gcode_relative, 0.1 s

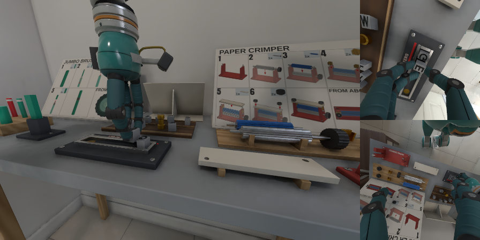R 321 -187 1123, 0 0 -100, 0 100 0, 126, tips 0 -75 146, 12 74 147, -12 74 147. L 405 55 851, 0 0 -100, -100 2 0, 11, tips 0 15 145, 12 -17 147, -12 -9 145. Base. Camera 184 -12 924, 96 -12 -26, -13 -99 0

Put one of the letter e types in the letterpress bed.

T2 G91 G1 X0.2 Y0.4 Z-1.1 A-0.3 B-0.7 C0.5 S0.0
